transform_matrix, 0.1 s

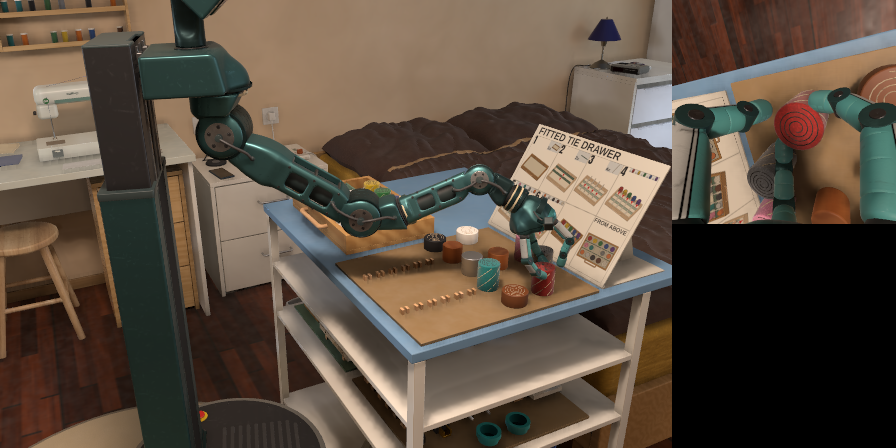R 751 -183 76, 37 -21 -90, -79 44 -43, 42, tips 0 -21 148, 29 17 152, -29 17 152. Base. Camera 134 -1371 724, 12 91 -39, 99 -14 -3
matrix: -0.482 -0.793 0.373 0.751 -0.876 0.435 -0.207 -0.183 0.002 -0.427 -0.904 0.076; gripper: 0.042; thumb: 0.000 -0.021 0.148; index: 0.029 0.017 0.152; middle: -0.029 0.017 0.152
base: 0.000 0.000 0.000

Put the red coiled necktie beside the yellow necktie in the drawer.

matrix: -0.482 -0.793 0.373 0.751 -0.876 0.435 -0.208 -0.183 0.002 -0.427 -0.904 0.085; gripper: 0.026; thumb: 0.000 -0.019 0.147; index: 0.010 0.007 0.144; middle: -0.010 0.006 0.145
